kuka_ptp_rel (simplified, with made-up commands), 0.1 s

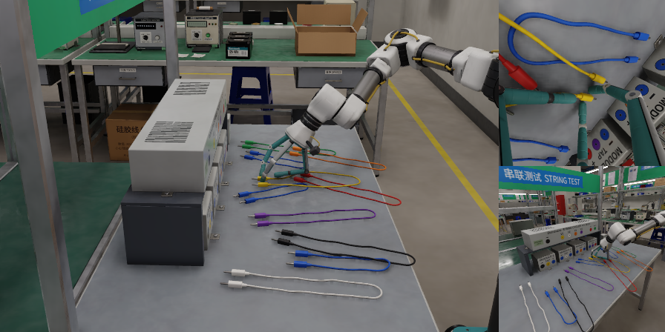R joints 110 63 -122 121 45 -53 75, 689 -276 786, 57 3 -82, 82 4 58, 24, tips 0 -16 168, 17 10 199, -16 11 199. Torso joints 223. Base. Camera 674 1190 1460, 4 -92 -40, -100 -4 0

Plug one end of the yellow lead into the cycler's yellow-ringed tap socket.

GRIP(0.0)
